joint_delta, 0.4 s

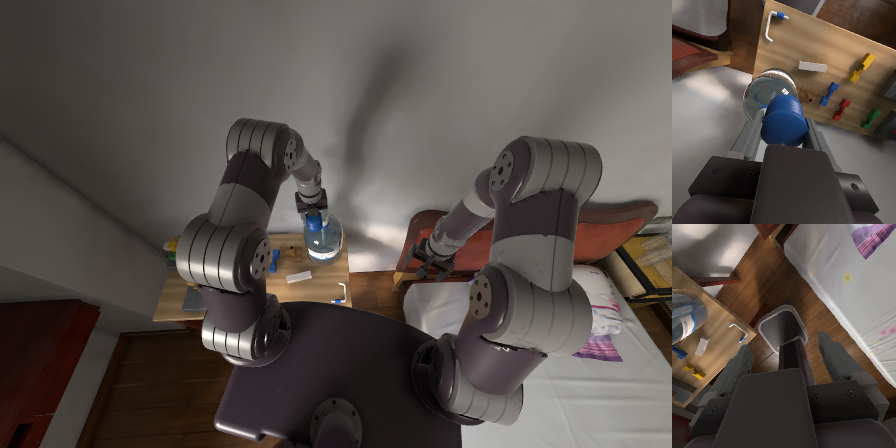R joints 0 27 24 120 -1 10 20, 356 -191 1087, -1 0 -100, -32 -95 0, 94. L joints 0 22 42 84 0 32 -158, 455 189 1107, 0 0 -100, -37 93 0, 56. Torso joints 933. Base. Camera 11 15 1795, 53 12 -84, 21 -98 0

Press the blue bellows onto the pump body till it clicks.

R500499500501500499500500 L499515482477500526471490 B500500500
